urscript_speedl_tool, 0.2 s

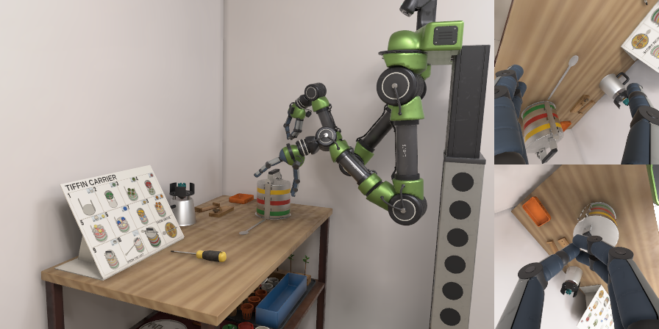R 196 170 1953, -24 97 11, 62 23 -75, 0, tips 0 -5 145, 12 4 146, -12 5 146. L 108 299 1508, -46 87 19, -89 -45 -11, 126, tips 0 75 145, 12 -73 147, -12 -73 147. Base. Camera 1342, 0 15 99, 100 -2 0

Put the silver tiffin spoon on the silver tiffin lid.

speedl(in_tool([-0.010, -0.022, -0.083, 0.00, 0.00, 0.00]), a=5) # right
rq_move(255) # right
set_thumb([0.000, 0.000, 0.000]) # right
set_index([0.000, 0.000, 0.000]) # right
set_middle([0.000, 0.000, 0.000]) # right
speedl(in_tool([-0.019, 0.038, -0.075, 0.00, 0.00, 0.00]), a=5) # left
rq_move(0) # left
set_thumb([0.000, 0.000, 0.000]) # left
set_index([0.000, 0.000, 0.000]) # left
set_middle([0.000, 0.000, 0.000]) # left
set_base([0.000, 0.000, 0.00])
